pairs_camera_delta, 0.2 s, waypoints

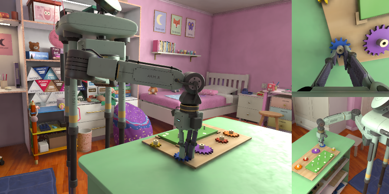R 139 193 692, -4 98 17, 88 -4 48, 18. Base. Camera 1100, 4 -98 -17

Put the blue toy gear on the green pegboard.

position x=+1 y=-18 z=-2 rotation rx=+0.1 ry=+0.0 rz=+0.1 grip=-5 | base forward=+0 left=+0 turn_left=+0.0
